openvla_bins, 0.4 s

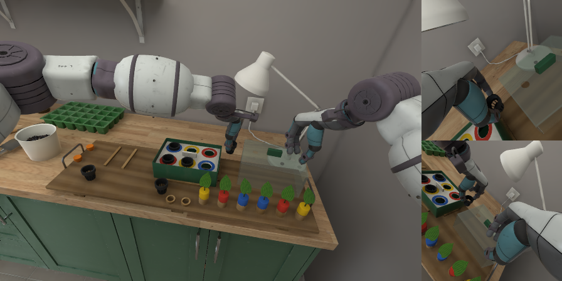R 257 37 592, -8 83 56, -21 -56 80, 25, tips 21 35 153, 34 81 154, 9 81 154. L 76 5 752, -7 80 59, -39 53 -76, 21, tips 21 -30 153, 22 -88 154, 8 -54 83. Base. Camera 1488, 8 -82 -56

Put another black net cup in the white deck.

128 128 128 128 128 128 54 128 128 128 128 128 128 128 128 128 92 115 122 122 192 172 14 128 128 128 128 128 128 128 127 126 128 128 128
